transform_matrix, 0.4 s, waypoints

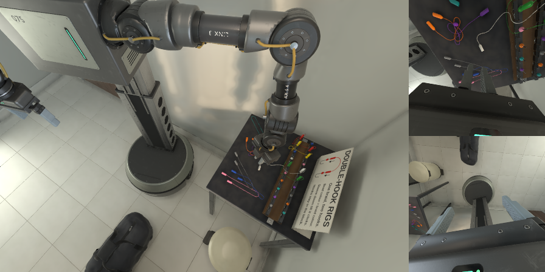R 313 -47 1188, 0 0 -100, 0 -100 0, 110. L 149 680 898, 3 -4 -100, 76 65 0, 18. Base. Camera 524 557 1689, -47 -15 -87, -25 97 -3
right matrix: 1.000 -0.001 0.000 0.313 -0.001 -1.000 0.000 -0.047 0.000 0.000 -1.000 1.188; gripper: 0.110
left matrix: -0.646 0.763 0.033 0.149 0.762 0.647 -0.036 0.680 -0.048 0.002 -0.999 0.898; gripper: 0.018
base: 0.000 0.000 0.000

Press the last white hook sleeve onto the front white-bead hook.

left matrix: -0.883 0.416 0.218 0.142 0.405 0.909 -0.097 0.694 -0.239 0.003 -0.971 0.879
